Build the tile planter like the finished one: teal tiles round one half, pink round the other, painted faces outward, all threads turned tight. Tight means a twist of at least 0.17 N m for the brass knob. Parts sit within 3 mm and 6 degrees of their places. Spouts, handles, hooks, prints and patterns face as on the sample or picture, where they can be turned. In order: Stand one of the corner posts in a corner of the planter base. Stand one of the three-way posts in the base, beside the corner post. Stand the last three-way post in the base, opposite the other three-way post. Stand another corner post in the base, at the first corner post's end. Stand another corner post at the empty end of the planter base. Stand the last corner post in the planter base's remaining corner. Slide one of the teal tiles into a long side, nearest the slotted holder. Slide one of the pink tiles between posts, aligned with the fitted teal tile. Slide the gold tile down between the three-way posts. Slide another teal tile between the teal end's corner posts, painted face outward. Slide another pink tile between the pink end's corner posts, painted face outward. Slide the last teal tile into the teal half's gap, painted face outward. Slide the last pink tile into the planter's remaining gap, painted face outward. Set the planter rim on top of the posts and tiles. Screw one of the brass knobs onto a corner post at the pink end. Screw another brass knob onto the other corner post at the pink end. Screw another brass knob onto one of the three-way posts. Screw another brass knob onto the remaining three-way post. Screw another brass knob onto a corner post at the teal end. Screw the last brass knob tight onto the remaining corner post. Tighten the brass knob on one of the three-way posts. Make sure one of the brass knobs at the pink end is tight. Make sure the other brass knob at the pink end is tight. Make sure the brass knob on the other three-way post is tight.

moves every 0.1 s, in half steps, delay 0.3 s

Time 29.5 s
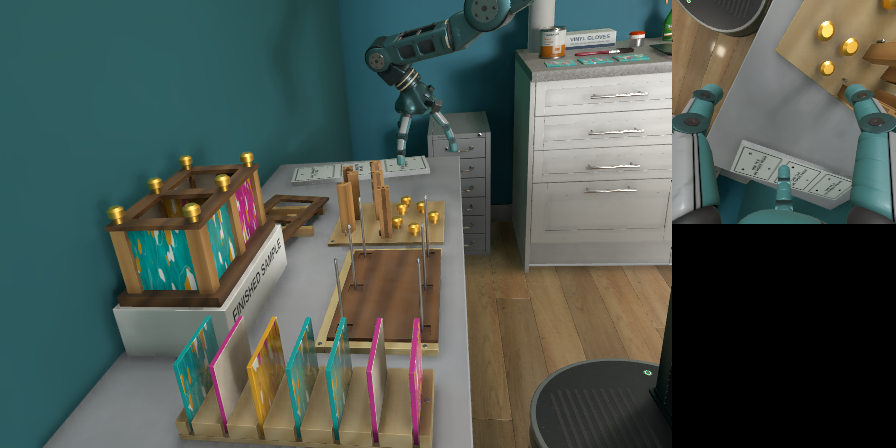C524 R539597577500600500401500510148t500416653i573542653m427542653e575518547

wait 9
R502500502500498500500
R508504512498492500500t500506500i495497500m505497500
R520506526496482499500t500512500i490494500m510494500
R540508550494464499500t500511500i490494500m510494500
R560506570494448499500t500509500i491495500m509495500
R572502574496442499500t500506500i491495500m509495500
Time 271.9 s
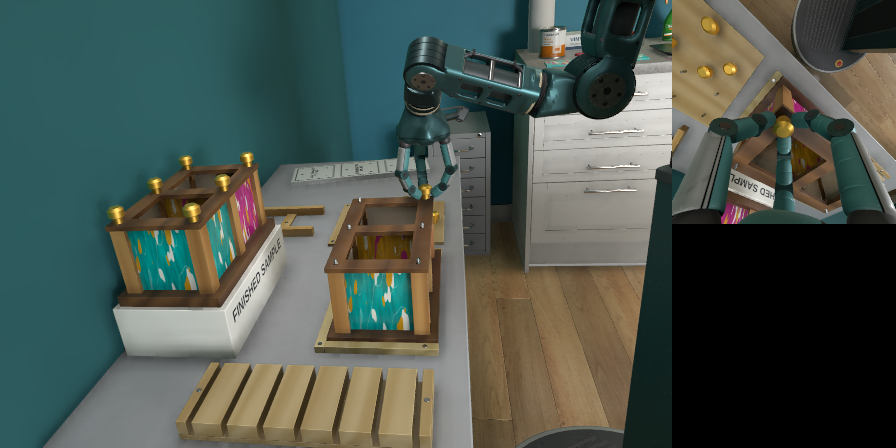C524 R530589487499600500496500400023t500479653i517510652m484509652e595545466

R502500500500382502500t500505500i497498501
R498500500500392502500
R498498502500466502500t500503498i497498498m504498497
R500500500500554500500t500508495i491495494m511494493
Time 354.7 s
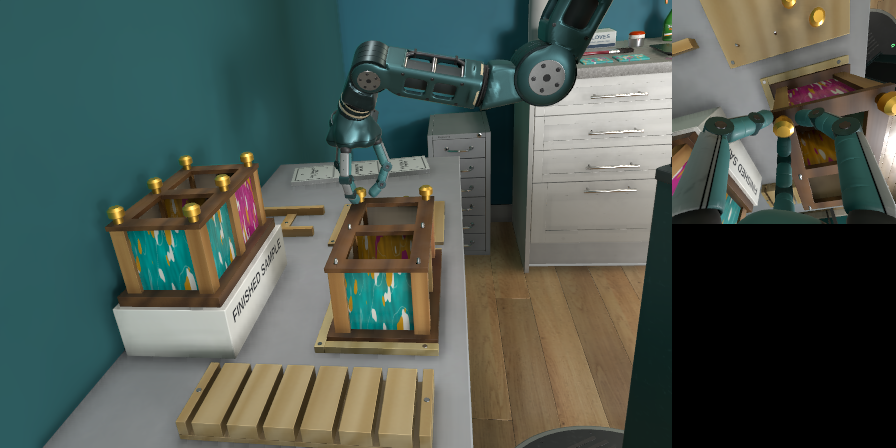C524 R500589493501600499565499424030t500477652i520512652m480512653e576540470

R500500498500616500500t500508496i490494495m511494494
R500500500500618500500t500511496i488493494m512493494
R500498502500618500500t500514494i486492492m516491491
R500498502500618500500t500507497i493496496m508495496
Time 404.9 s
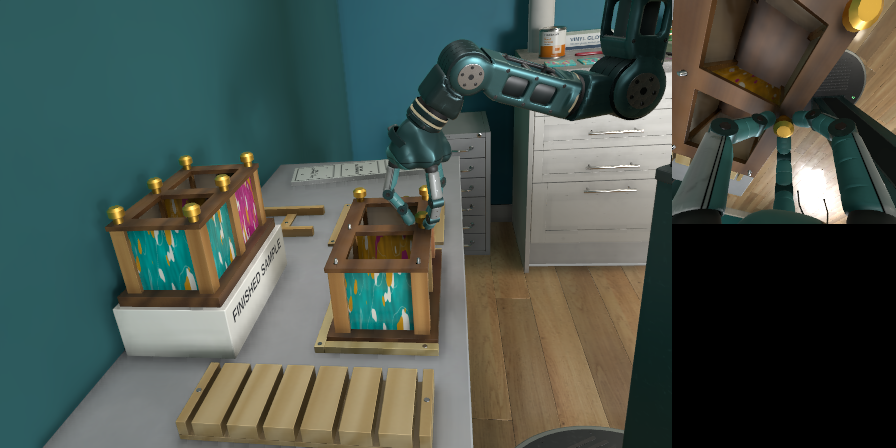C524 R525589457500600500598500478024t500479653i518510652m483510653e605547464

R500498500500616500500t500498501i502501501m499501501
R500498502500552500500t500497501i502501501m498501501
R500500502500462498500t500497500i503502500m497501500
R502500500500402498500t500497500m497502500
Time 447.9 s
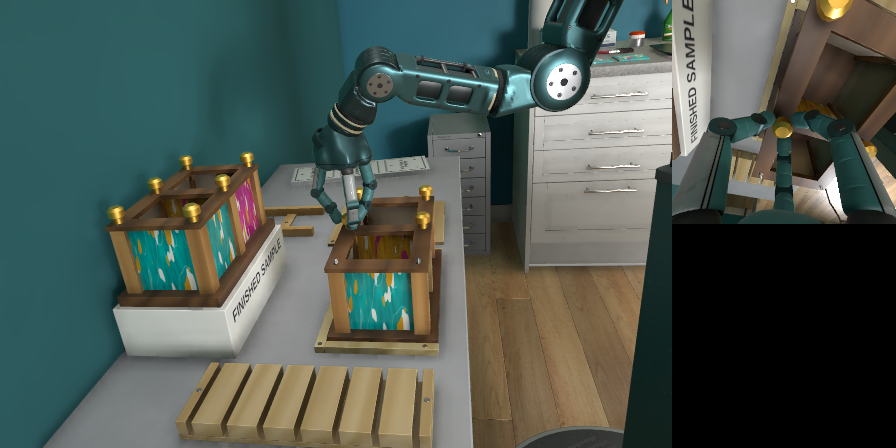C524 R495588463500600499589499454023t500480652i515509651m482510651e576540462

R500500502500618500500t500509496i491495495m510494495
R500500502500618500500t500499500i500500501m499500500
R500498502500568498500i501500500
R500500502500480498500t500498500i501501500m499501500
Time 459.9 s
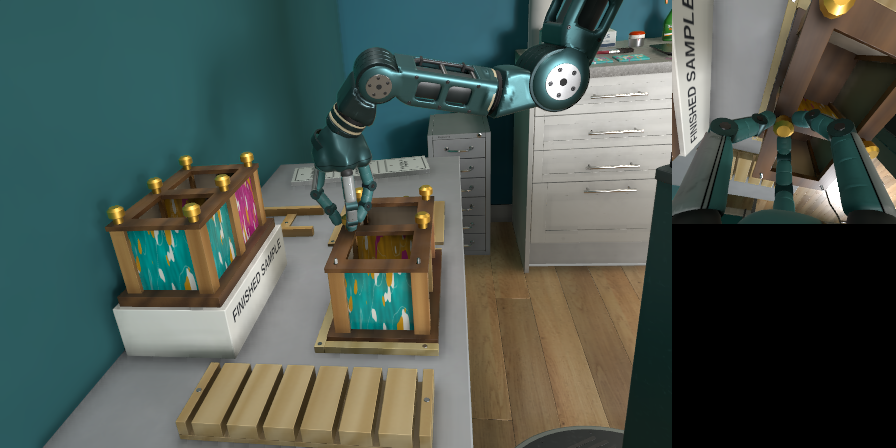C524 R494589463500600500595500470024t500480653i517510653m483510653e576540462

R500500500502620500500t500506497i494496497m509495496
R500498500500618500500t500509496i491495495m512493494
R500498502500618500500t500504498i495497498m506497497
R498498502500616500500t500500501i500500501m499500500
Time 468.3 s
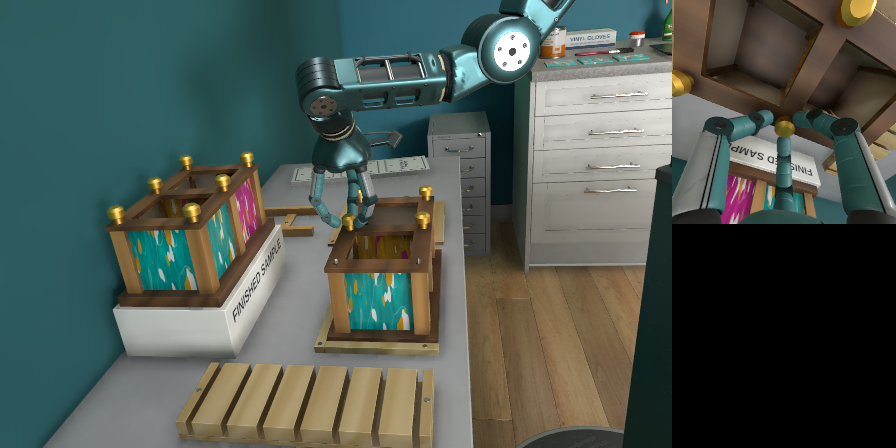C524 R494589463500600500475500403028t500476652i518511651m481511652e555526457

R502500500500384502500i502501501
R500500502500382500500t500502501i500500502m501499501
R500500502502382500500t500504500i498499501m503498501
R500500502502398502500t500505500i497498500
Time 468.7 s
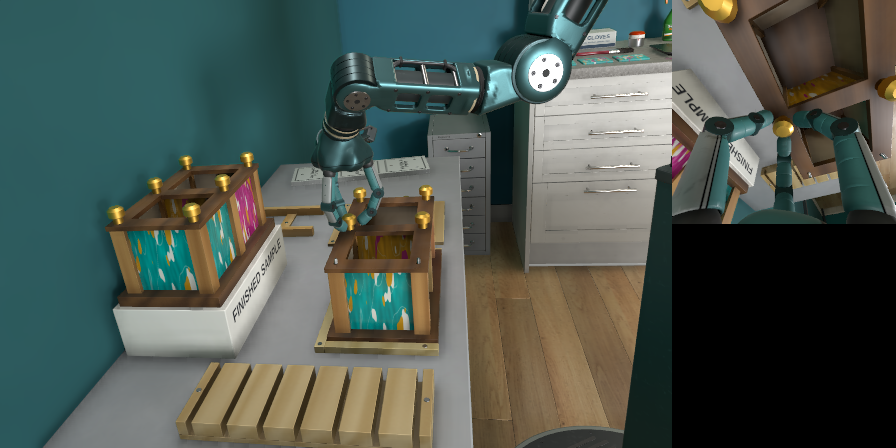C524 R495589463501600499553499416029t500476652i519511651m480511652e567535458

R500500502500476502500t500502499i497498499m502499499
R502500500500560500500t500507497i491495496m509495496
R500500498500608500500t500509496i488493494m511493494
R500500500500618500500t500512495i487493493m513492493
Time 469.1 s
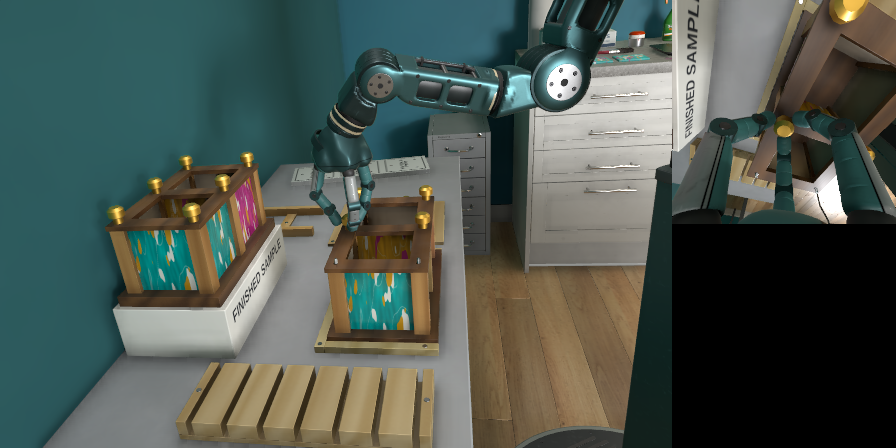C524 R494589463500600500596500473024t500480652i518510652m482510653e576540463

R500500500500618500500t500512495i487493493
R500500500502618500500t500509496i491494495m509494495
R500500500502618500500t500503499i497498499m503498499
R500498502500604500500t500499500i501500500m499500500
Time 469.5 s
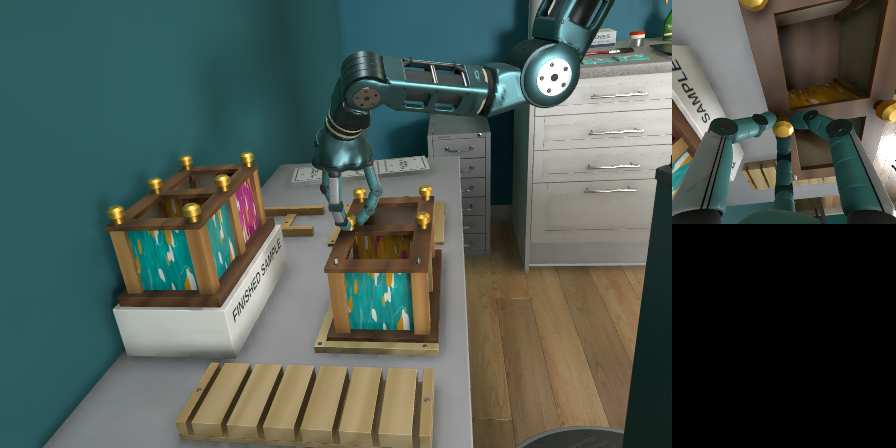C524 R495589463500600499554499416020t500481652i515509651m484509651e571537459

R500498502500524498500t500498500i501501500
R498500500500440498500t500497500i502501500m499500500
R500500500500394500500t500497500i501501500m499501500
R502498502500384502500i502501500m498501500
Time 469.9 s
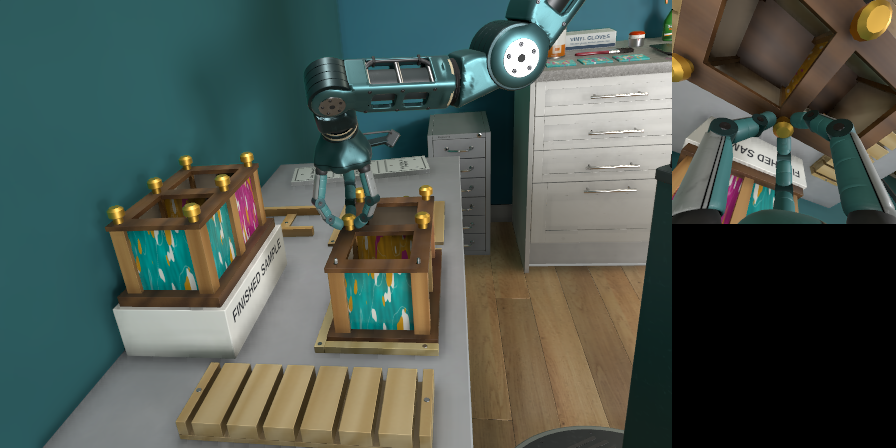C524 R495589463500600500483500401023t500480652i516509652m482510652e558529457

R502498502500382502500
R502500500500382500500t500502501i499499501m502499501
R500502500500384500500t500504501i497498501m503498501
R500500502500400500500t500504500m504498500
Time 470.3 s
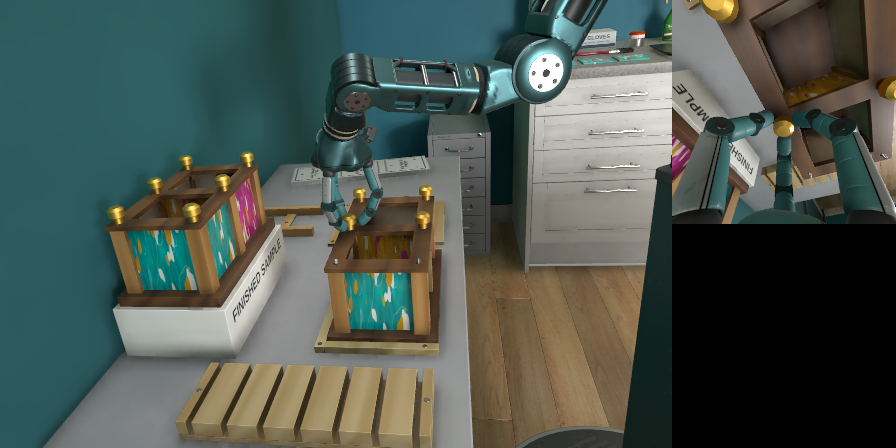C524 R495589463500600500553500416027t500477652i518510652m481511652e567535458

R500500502500476502500t500503500i495497500m505497500
R502500500500560500500t500502499i498499499m502499499
R500500500500606500500t500510495i488493493m513493493
R498500500502618500500t500518491i480488487m521488486
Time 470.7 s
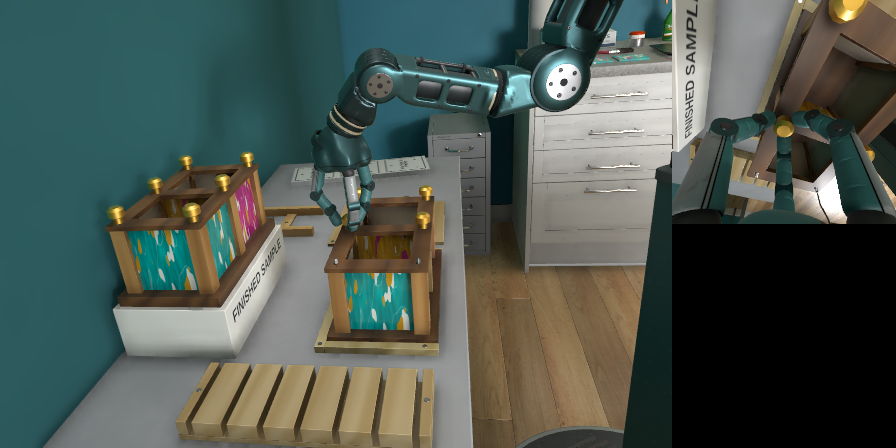C524 R494589463501600500596499473023t500480653i517510653m483510653e576540463

R498500500502618500500t500524487i474485482m528484480
R500498502500618500500t500524487i474485481m528484480
R500498502500618500500
R500498502500612500500
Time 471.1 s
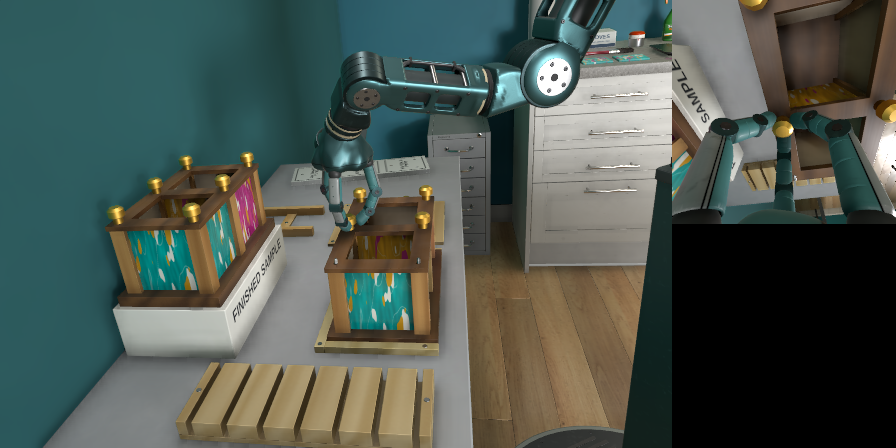C524 R495589463500600500554499416019t500481652i514508652m485509652e571537459

R500496502502572500500i475485482
R501496504500530498500
R501498504500508500500
hold
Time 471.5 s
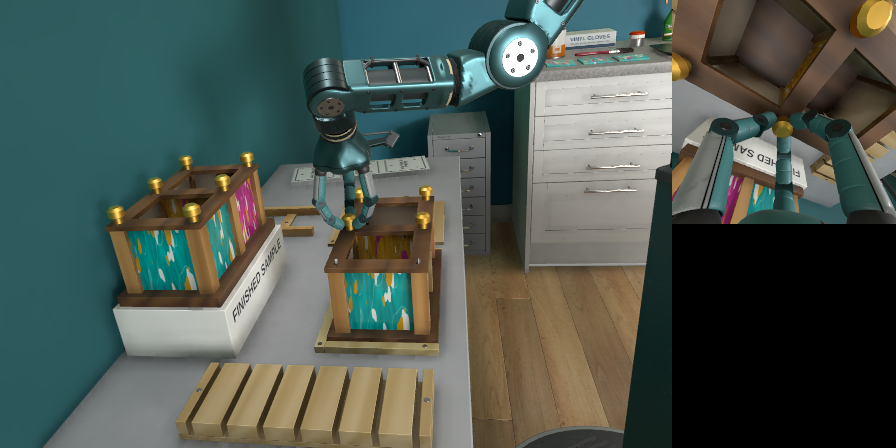C524 R494589463499600500480499402018t500481652i514508651m485508652e558528457

hold
R502500502500500500500
hold
hold
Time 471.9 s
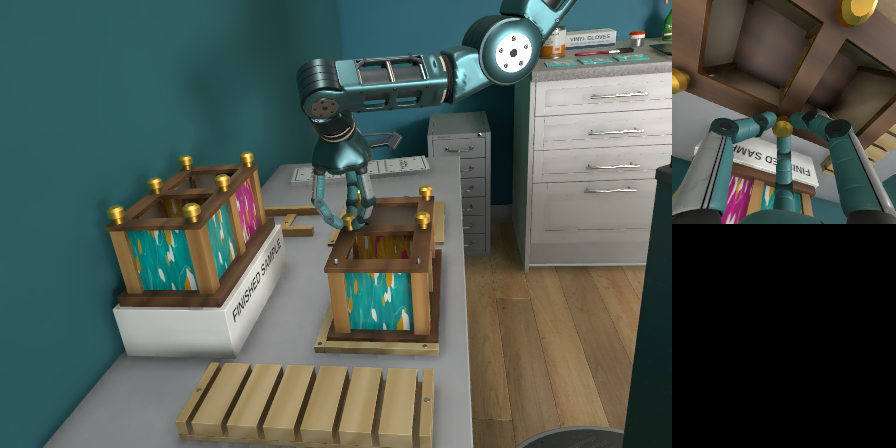C524 R494589463500600500475500403018t500481652i514508651m485508652e555527456

Rt500524487i475485482m527483481
Rt500521489i478487485m523485484
R502498502t500509496i490494495m510493495
R501498504498500500500t500499500i500500501m500500501
R501498504498496500500t500499500i501500500m499500500
R501498504500494500500t500498499i501501499m499501499
R502490502t500498500i501501499m499500499
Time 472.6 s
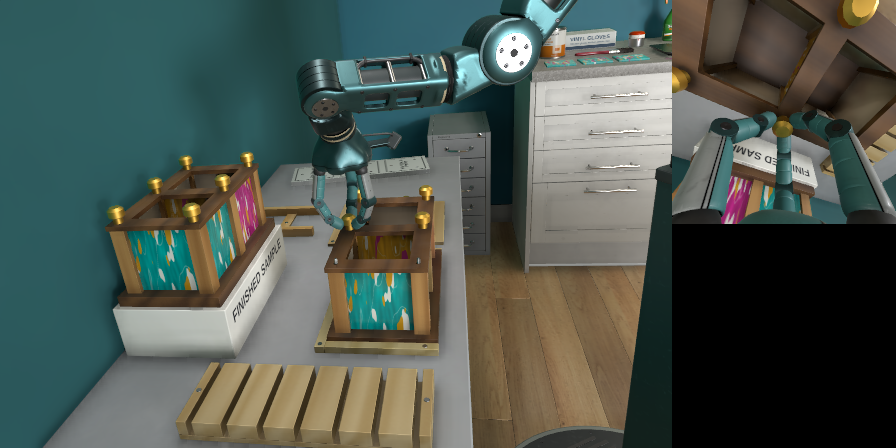C524 R494589463500600500476500403019t500481652i514508651m485509652e555527456

R502476502t500495500i503502499m497502499
R505458517496496497500i506503500m495503500
R511444539495490495500t500499500i503502500m497502499
R522454579495484495500t500496500i506503501m494503500
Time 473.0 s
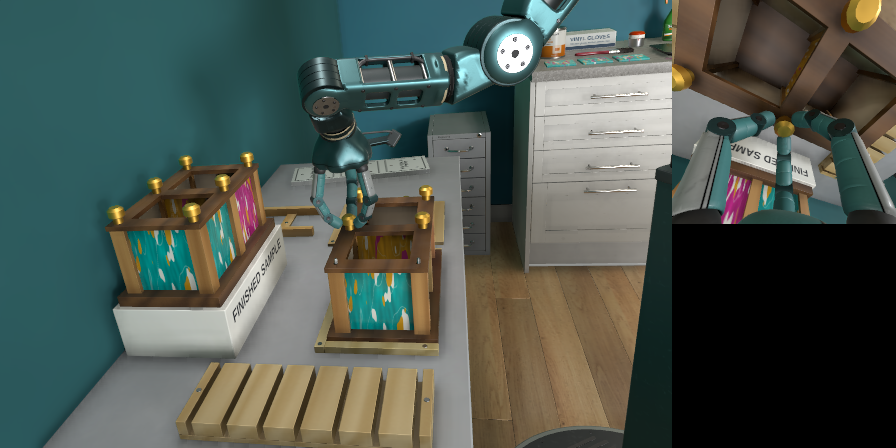C524 R495588463500600500478500402025t500478652i517510652m482510653e556527457

R534478616493478493500m496502500
R544500640493476493500
R545512642495476495500t500498500
R546526638498476498500
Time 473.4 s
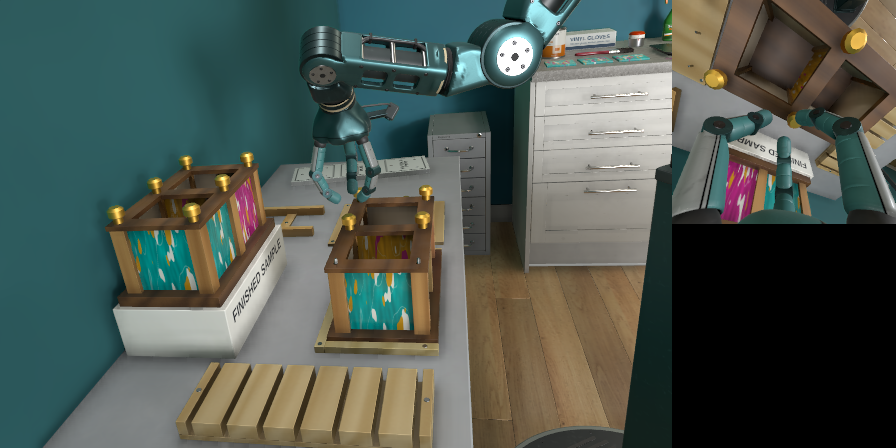C524 R497579471502600498484498401034t500475652i522513652m478513652e558529461

R547538635500476498500
R547548631500476500500
R548554629502476500500
R548560627502476502500
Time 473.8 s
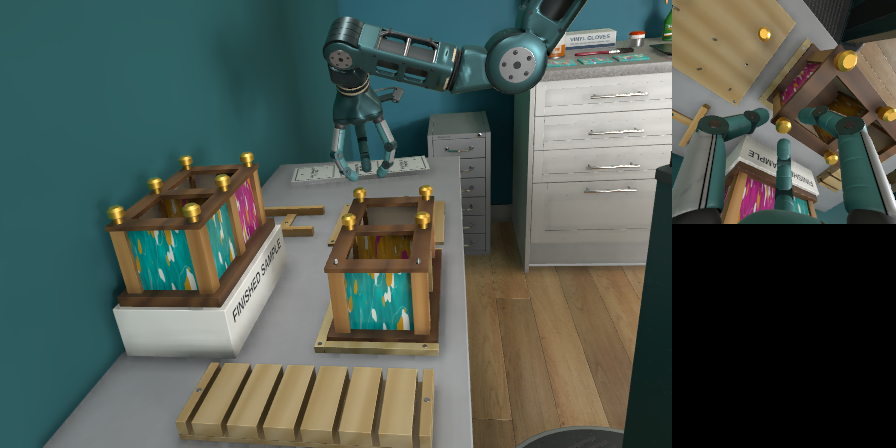C524 R506581500507600494501494400041t500471652i525514652m475515652e566534474

R549564625503476505500
R549566621505476507500
R548568616504476509500
R541568597504476511500
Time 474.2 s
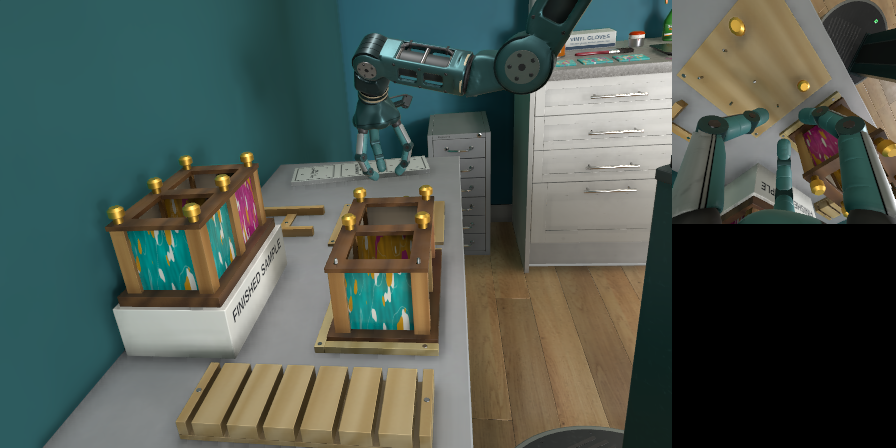C524 R516591527508600495518494402042t500471652i525514652m475515652e573537483

R532564573504480511500
R519550542505486507500
R505534517
R500518502502498502500
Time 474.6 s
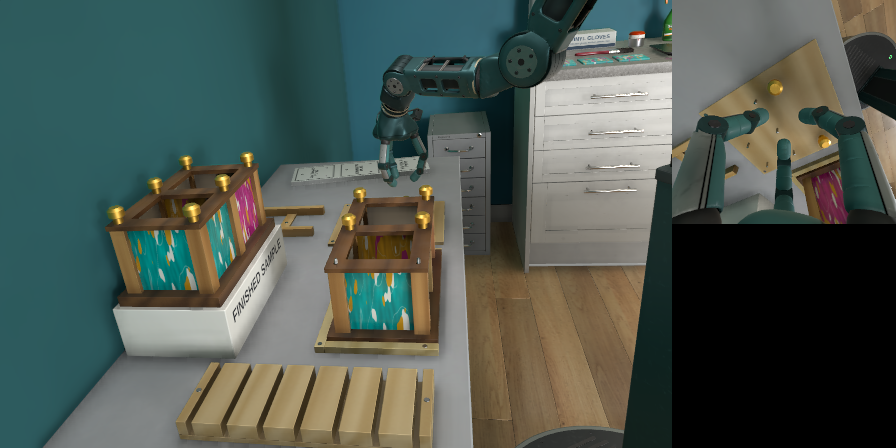C524 R525605551503600498535497406042t500471652i525514652m475515652e579536492

hold
hold
hold
hold
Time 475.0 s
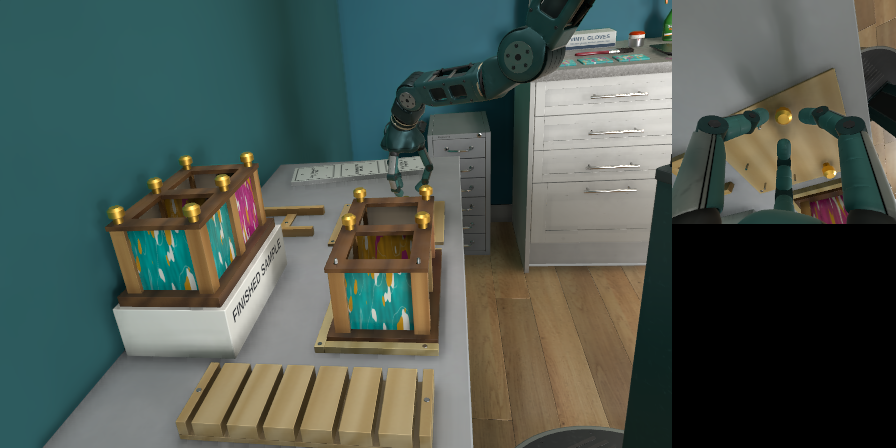C524 R528613556500600500541500409042t500471652i525514652m475515652e579535496

R498506500
R496516499t500502500i498499500m502499500
R496526499500498500500t500504500i496497500m504498500
R498532500
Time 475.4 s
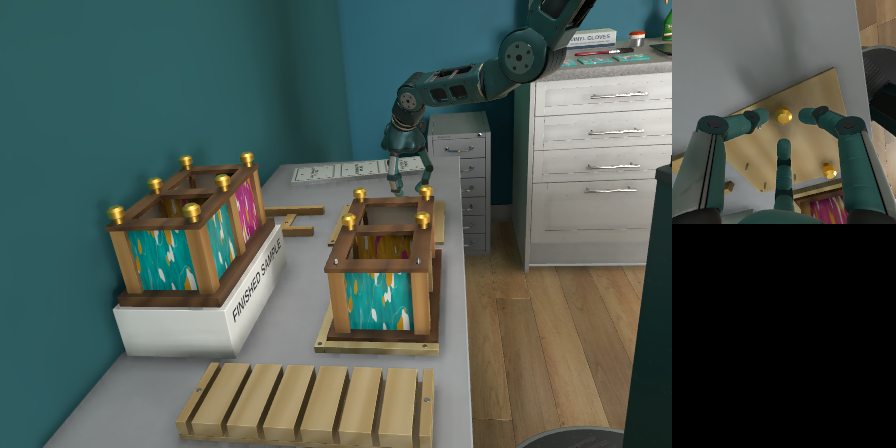C524 R528613556500600500541500409042t500471652i525514652m475515652e580535496

R500530500t500504500i496497500m504498500
R500520500t500504500i496497500m504498500
R500510500t500504500i496497500m504498500
Rt500504500i495497500m504498500
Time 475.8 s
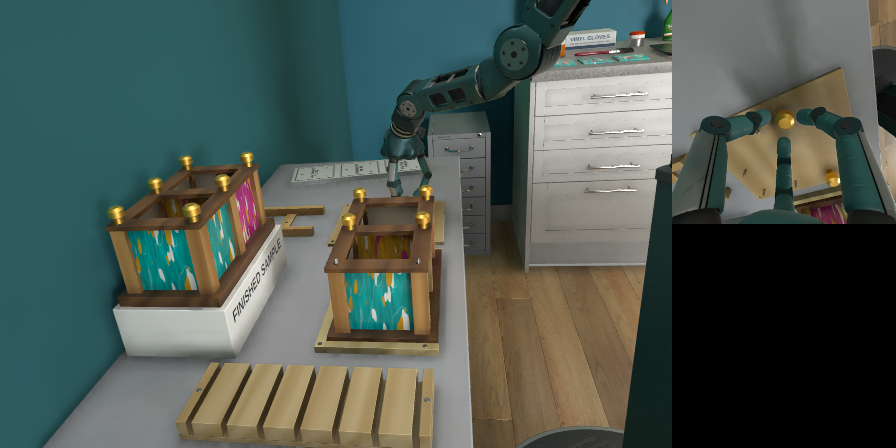C524 R527618556500600500542500409035t500474652i522513653m478513652e578534497

Rt500504500i495497500m504498500
Rt500504500i495497499m504498500
Rt500501500i498499499m501500500
Rt500503498i494497497m505497497
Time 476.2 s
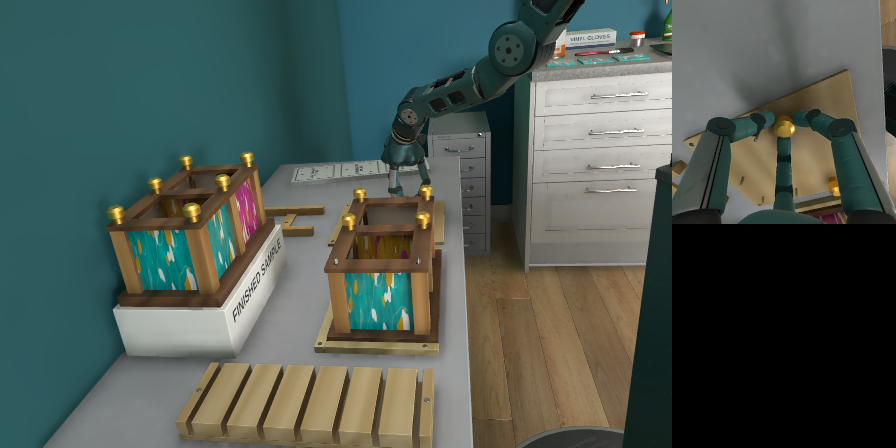C524 R527621556500600500542500409025t500479652i517510653m482511652e576532499

Rt500506497i490494495m509495495
Rt500508496i488493494m511494494
Rm510494495
hold
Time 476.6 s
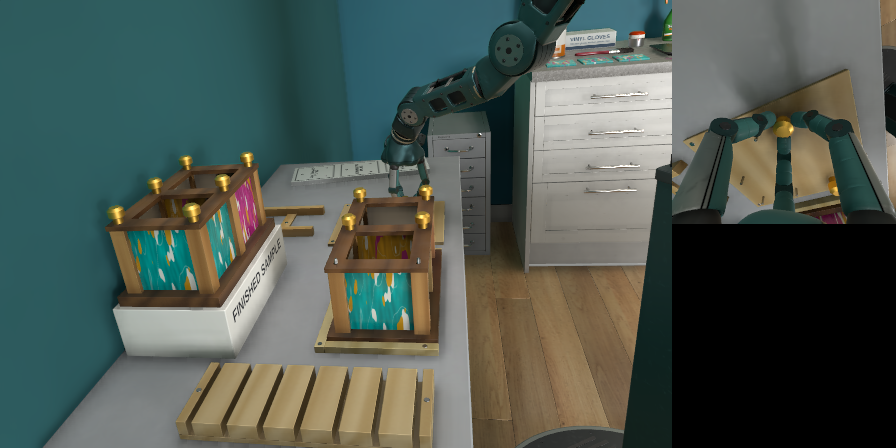C524 R527621556500600500542500409021t500480652i516509653m483510652e576532499

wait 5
R500490502
R500478498
R495460481500496498500
R490444455501488494500
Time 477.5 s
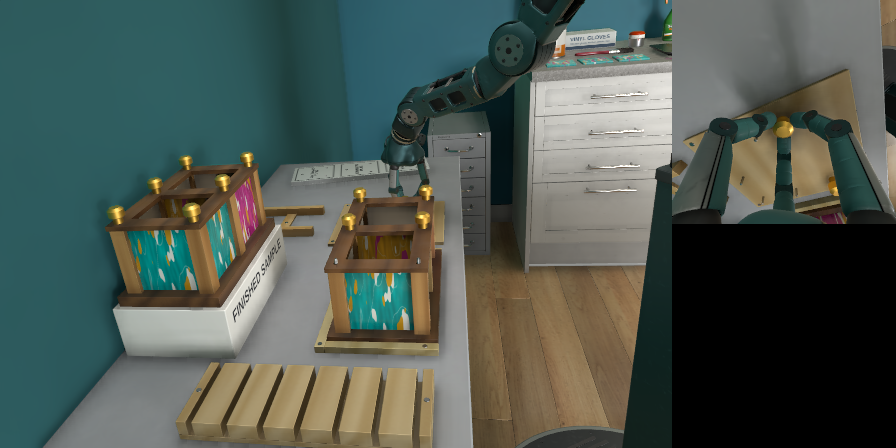C524 R527621556500600500542500409020t500481652i515509653m484509652e576532499

R479434423502480490500
R472432395500474490500
R469434381499472492500
R470436377497470493500
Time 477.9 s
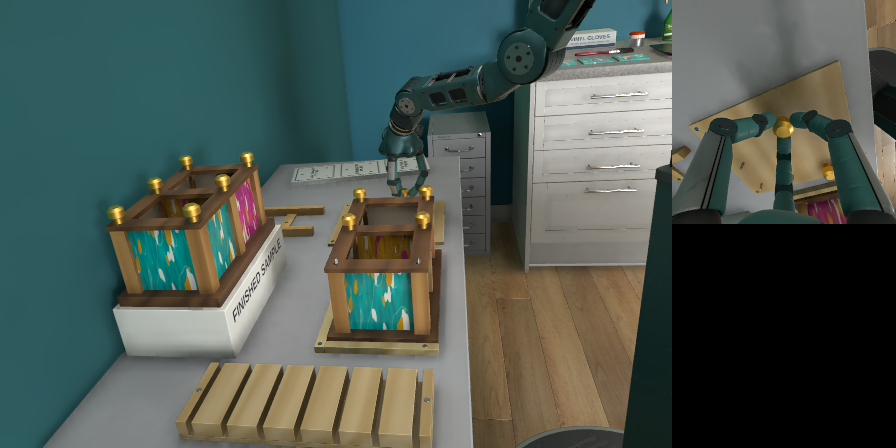C524 R526613552501600501545500411020t500481652i515509653m484509652e580536493

R470440375497470495500
R468440372497468495500
R468444372496468497500
R469446370496466499500
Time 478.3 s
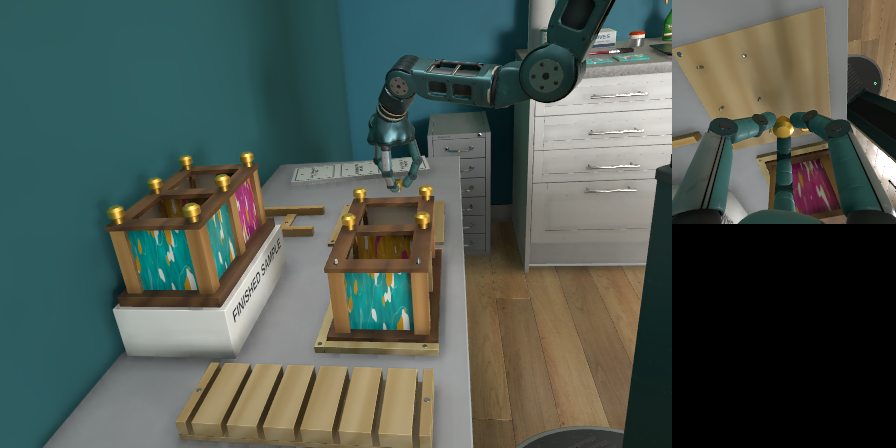C524 R521600529507600502561497421020t500481652i515509653m484509652e584541481

R467452370496466499500
R461458369496464499500
R455466368496464501500
R449472367493464503500
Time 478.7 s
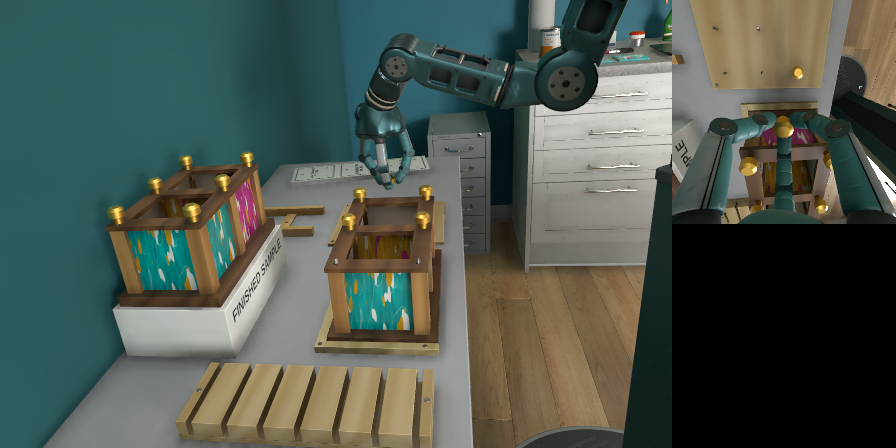C524 R515588503508600502578495437020t500481652i515509653m484509652e585543472

R447480368493462505500
R445484368493462505500
R446488370495462505500
R448490373495462505500
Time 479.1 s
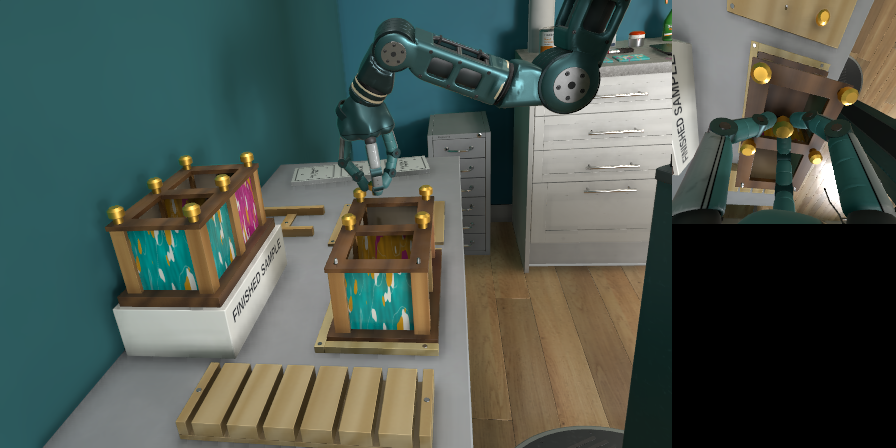C524 R506580476507600503591494459020t500481652i515509653m484509652e581542466

R453498388497464508500
R462506408497468506500
R475516435497476504500
R483522458497484504500
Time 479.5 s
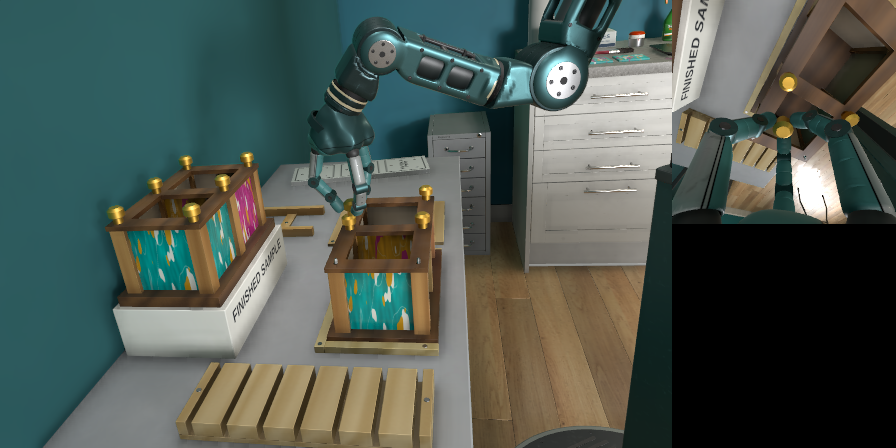C524 R495578449504600501599496486020t500481652i515509653m484509652e572538458

R493524482
R497518495500498502500
hold
Ri489493494m509494496
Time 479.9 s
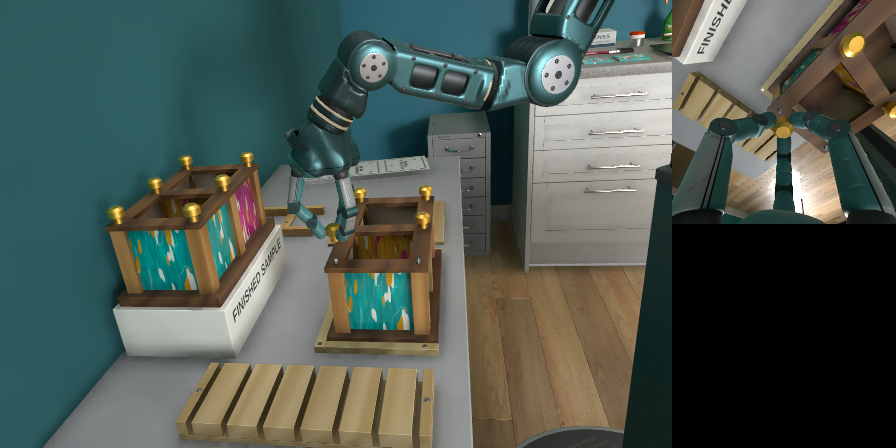C524 R489581434501600500600499504020t500481652i515509653m484509652e568535453

Ri489493494m509494496
Ri489493494m509493496
Ri490493494m509493495
Ri490493494m509493495
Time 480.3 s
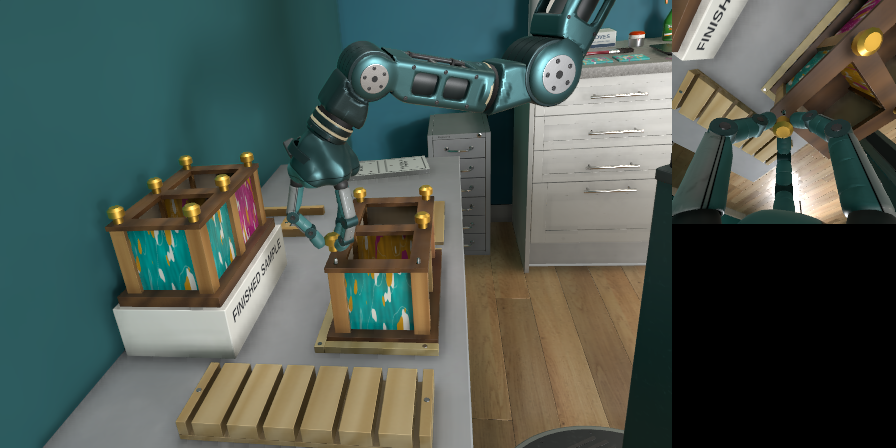C524 R488583433500600500600500505020t500481652i515509653m484509652e568535453

Ri490493494m509493495
Ri490493494m509493495
Ri490493494m509493495
R502504500i490493494m509493495
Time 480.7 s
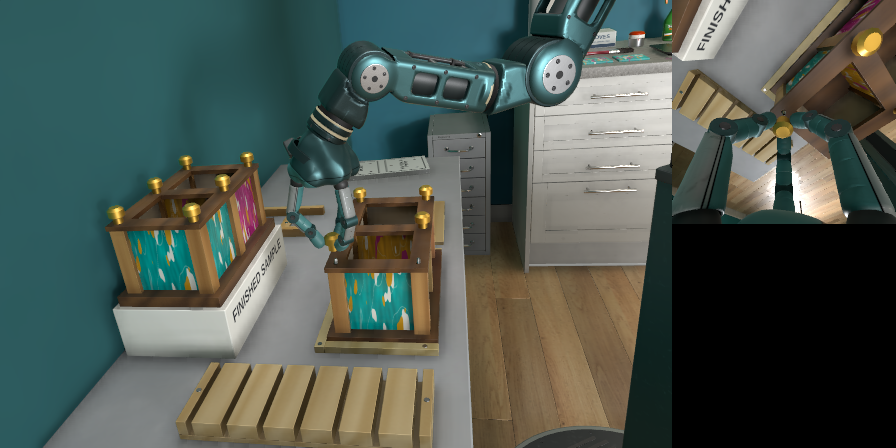C524 R488583433500600500600500505020t500481652i515509652m484509652e568535453

R502508500i490493494m509493495
R502512500i490493494m509493495
R500510500i490493494m509493495
R500510500i490493495m509493495
R500510502i490493495m509493495
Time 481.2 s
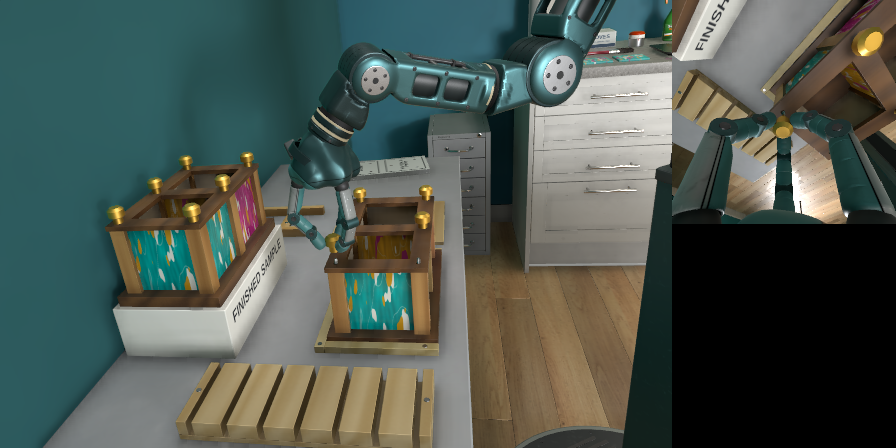C524 R489584433500600500600500505020t500481652i515509652m484509652e569535453

R502510502i490493495m509493495
R502510500i490492494m509493495
R500510500t500505498i493494496m505495497
R500510500i493494496m505495497
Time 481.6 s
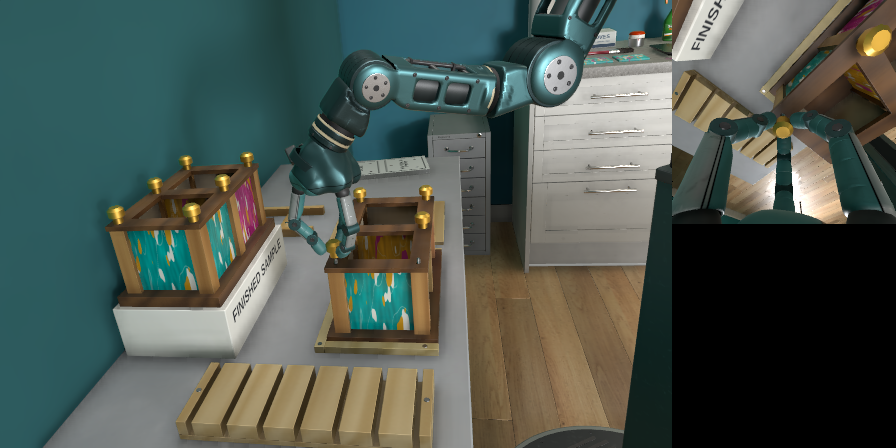C524 R489586433500600500600500505020t500481652i515509652m484509652e569535453

Ri493494496m505495497
Ri493494496m506494497
Rt500506498i492494496m507494497
Ri492494496m507494497
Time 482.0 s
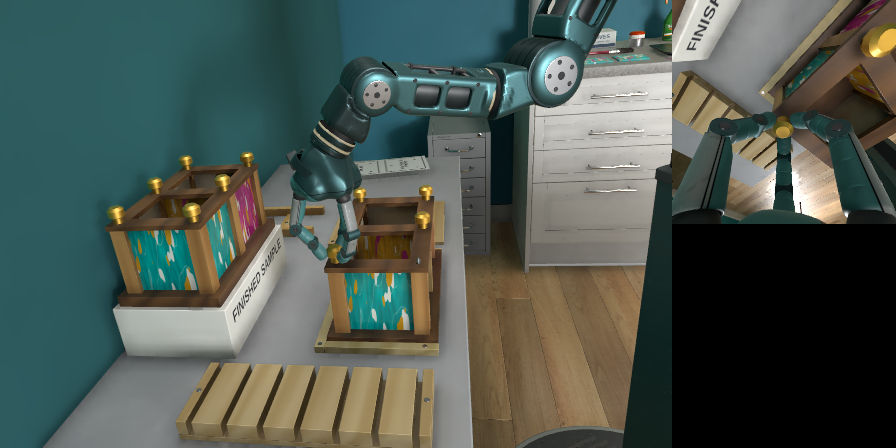C524 R489588433500600500600500505021t500480652i515509652m484509652e569536453

R500500500500506500500t500508497i490492495m509493495
R502500500500544500500t500514493i483488489m516488490
R502500500500588500500t500518491i478486485m521486486
R500500498500612500500i479486485m521486486
R500498498500616500500t500520490i477485484m523484484
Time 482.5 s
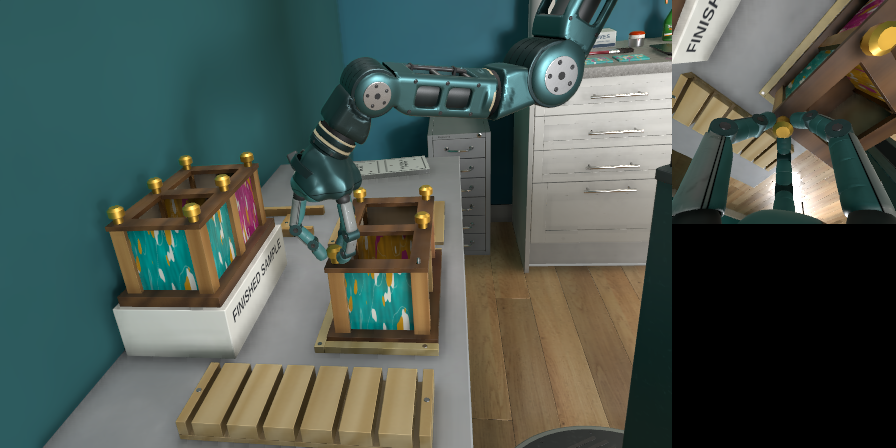C524 R489588433500600500600500501020t500481652i515508652m484509652e569536453

R500498500500616500500t500522488i474483481m526483482
R500498500500616500500i474483481m526483482
R500498500500614500500i474483481m526483481
R500498500500608500500i474483481m526483481
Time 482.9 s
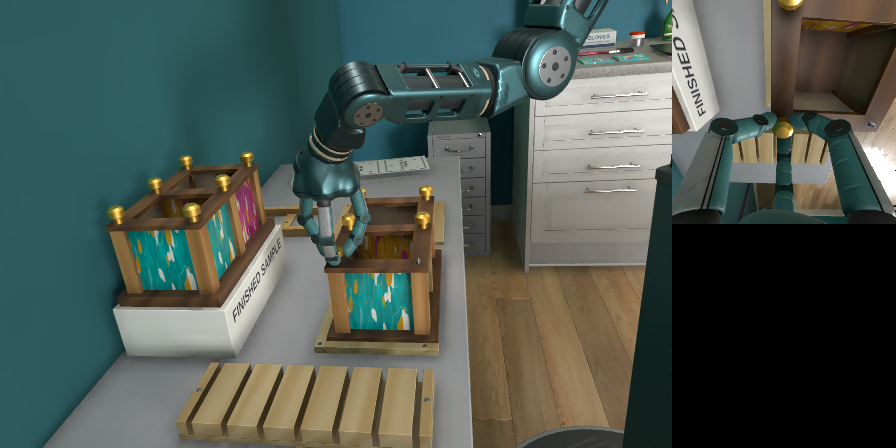C524 R489589433500600499572499431019t500481652i514508652m484509651e564531447

R500498502500572500500i474483481m526483481
Ri475483482m526483482
Ri474483482m526483482
R500498502500500500500i474483481m526483481
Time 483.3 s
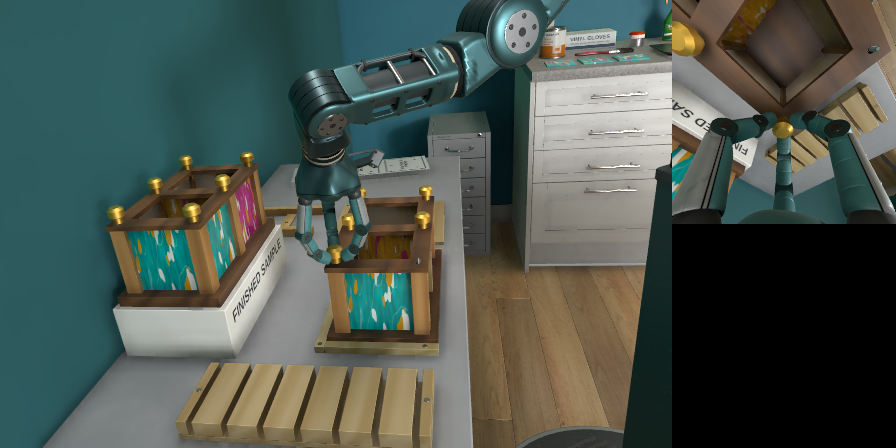C524 R489589433500600499503499400018t500481651i514508652m484509651e551518441

Ri474483481m526483481
Ri474483481m526483481
R500498502500494500500t500517491i479486486m521486486
R500498502500458500500t500507497i491494496m509494496
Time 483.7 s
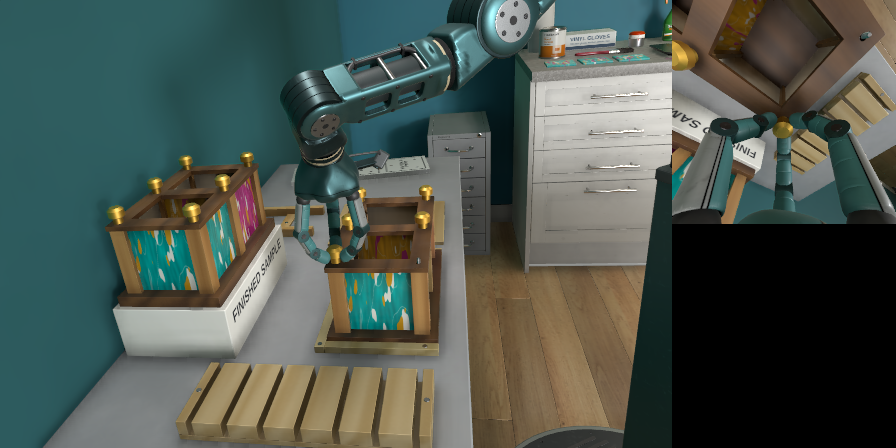C524 R489589433500600500497500400018t500482651i514508652m484509651e548514440

R500500502500414500500t500499500i501500500m499500500
R500500502500388500500t500499500
R500500502500382500500t500499500i501501500m498501500
R500500502500382502500t500498500m498501500
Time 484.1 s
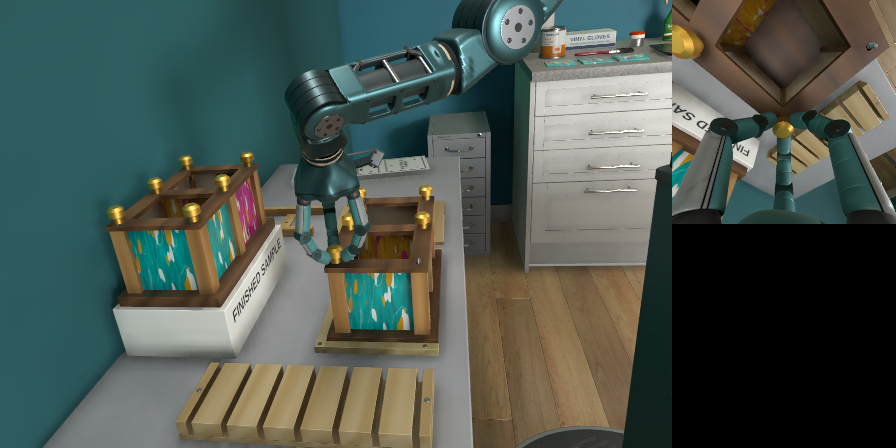C524 R489588433501600500516500401020t500481652i515508652m484509652e550517440

R500500502500382502500t500501500i498499499m501499500
R500502502500382500500t500507498i490494495m509495496
R500500502500392500500t500513494i482490490m517490491
R500500502500466502500t500516492i479488487m520488488
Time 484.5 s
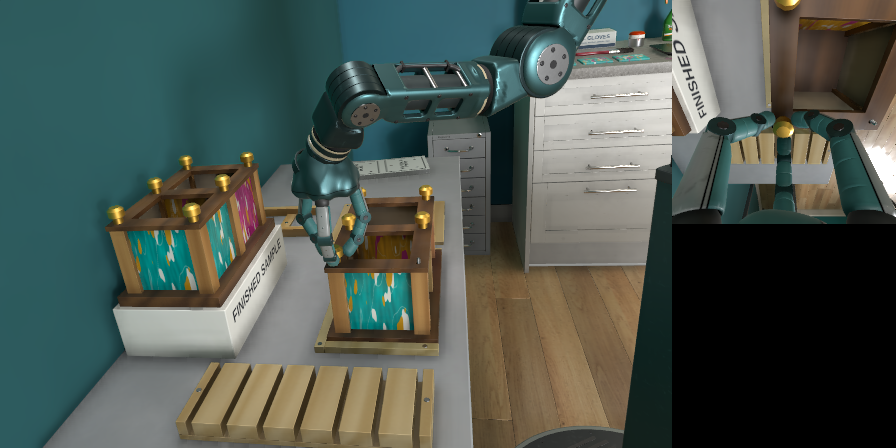C524 R489588433501600500583499445025t500478652i517510653m482511652e563530446

R500500502500554502500t500514494i481489489m518490490
R500498500500606500500t500512495i483490490
R498498500500616500500m516491491
R498498500500618500500t500511495i484491491
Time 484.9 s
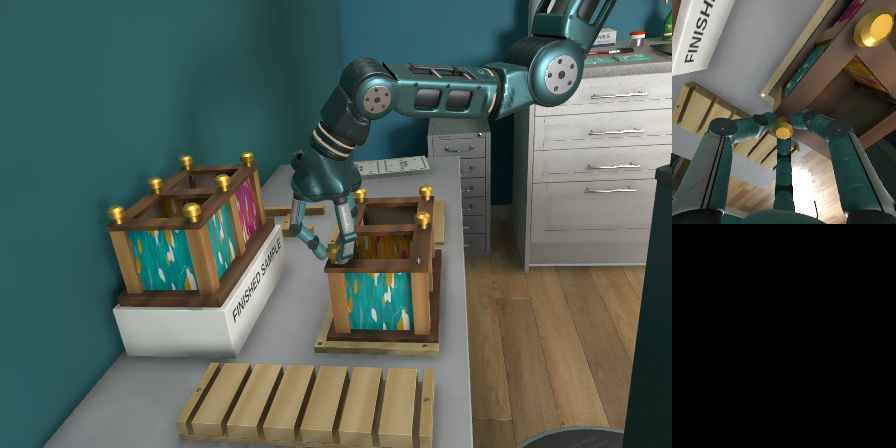C524 R489589433500600500599500487019t500481651i514508651m484509651e569535452

R498498502500618500500t500509496i487493493m512493494
R498498502502614500500t500503499i495497498m505497498
R498498502502606500500t500499500i501500500m499500500
R498498502502546500500t500499500
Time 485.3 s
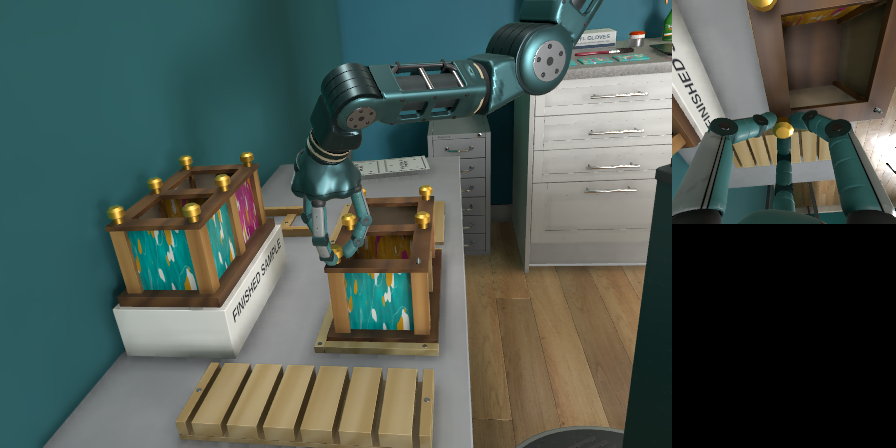C524 R489589433500600499558499419019t500481651i514508652m484509651e561529446

R500500502500462498500t500498500i501500500m499501500
R502502502498404498500t500497500i500500499m498501500
R504500503500386500500i500500499
R502500502500384500500t500499500
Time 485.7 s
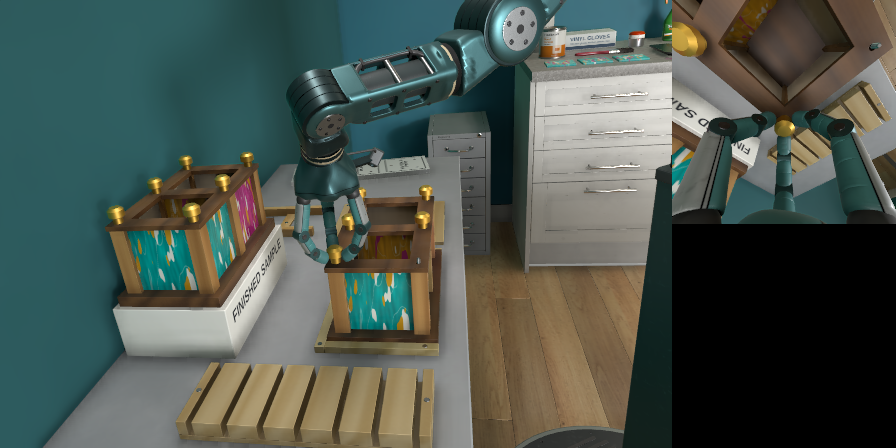C524 R488588433499600500513500401023t500480652i517510653m483510652e550517440

R502500500500382500500t500499501m499501501
R500500500500382500500t500503501i498499501m503498501
R500502500500384500500t500504501
R500500502500440502500t500501500i499500500m501499500
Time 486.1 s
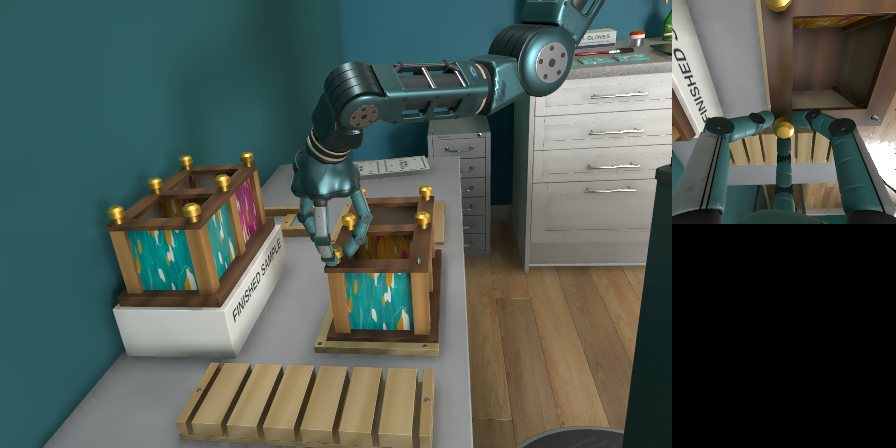C524 R489588433501600500580499440027t500477652i518510652m481511652e562530446

R499500504500530502500t500504498i494497497m506497497
R502500500500594500500t500505497i492496496m508495496
R500500500500616500500t500506497i492496496m509495495
R498500500500618500500t500508497i490495495m512493494
